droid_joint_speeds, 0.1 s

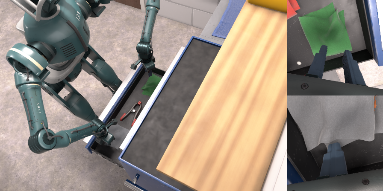R joints 65 45 -125 102 52 -47 -6, 311 -235 31, 0 -1 -100, 100 -8 0, 0. L joints 76 49 -118 117 61 -62 -44, 334 201 141, 1 0 -100, -84 54 -1, 29. Torso joints 357. Base. Camera 886 -516 1417, -34 38 -86, 86 49 -12

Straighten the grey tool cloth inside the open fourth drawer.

[-0.05, -0.04, 0.00, -0.09, -0.01, 0.05, -0.01, 1.00, 0.00, 0.00, 0.00, 0.00, 0.00, 0.00, 0.00, 0.74, 0.000, 0.000, 0.000, 0.00]
